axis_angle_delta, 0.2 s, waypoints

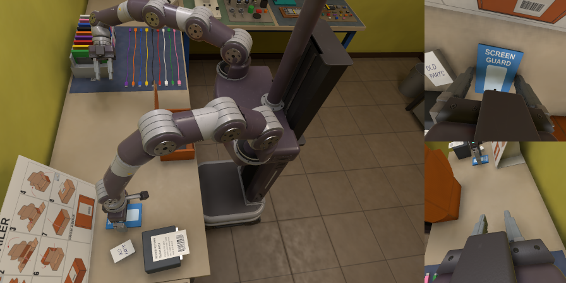R 582 -244 944, 1 79 -62, 100 0 1, 40. L 511 289 779, -1 -1 -100, -4 -100 1, 94. Base. Camera 327 606 1709, -16 -54 -83, -99 14 10

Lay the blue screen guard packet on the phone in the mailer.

right position: 0.0 0.0 0.0
left position: 0.0 0.0 -0.2; rotation: 0.22 -0.97 -0.04 0.1
base: 0.0 0.0 0.0
